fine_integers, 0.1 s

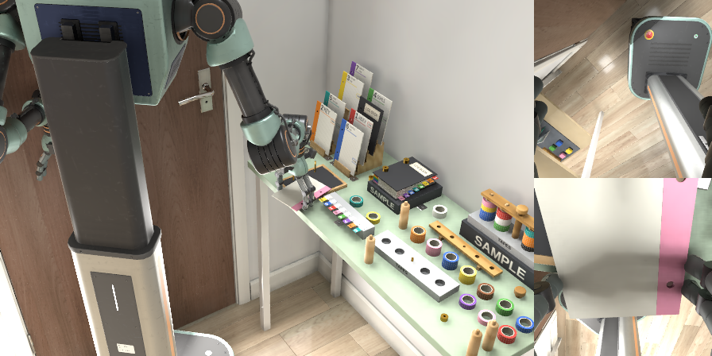R 304 -377 21, -1 0 -100, -60 -80 1, 100, tips 0 -60 146, 12 57 147, -12 57 147. L 139 242 139, -1 1 -100, -2 -100 -1, 126, tips 0 75 145, 12 -74 147, -12 -74 147. Base. Camera -1242 -590 1206, 80 15 -58, 17 -98 -2
30360,-37720,2136,29746,-9917,-137,10015,0,-5995,14590,1152,5731,14692,-1152,5729,14689,13925,24205,13858,-31314,334,97,12610,0,7515,14544,1152,-7409,14653,-1151,-7409,14653,0,0,0

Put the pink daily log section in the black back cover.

30374,-37667,2169,29745,-9918,-127,10722,0,-6402,14603,1152,6136,14714,-1151,6136,14710,13917,24198,13860,-31315,334,103,12610,0,7516,14543,1151,-7410,14652,-1152,-7410,14652,6,-28,0
